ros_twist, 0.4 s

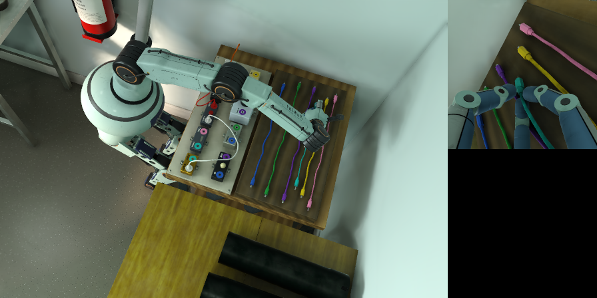R 644 145 852, -1 83 -56, 2 -56 -83, 8, tips 0 -17 146, 8 5 146, -8 4 147. Base. Camera 456 -778 2196, -7 43 -90, 95 31 8

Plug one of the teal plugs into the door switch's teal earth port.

twist: {linear: {x: 0.000, y: 0.000, z: 0.048}, angular: {x: 0.00, y: 0.00, z: 0.00}}
gripper: {position: 0.004}
thumb: {thumb_x: 0.000, thumb_y: 0.006, thumb_z: 0.000}
index: {index_x: 0.000, index_y: 0.000, index_z: 0.000}
middle: {middle_x: 0.005, middle_y: -0.003, middle_z: -0.003}
cmd_vel: {linear: {x: 0.000, y: 0.000}, angular: {z: 0.000}}
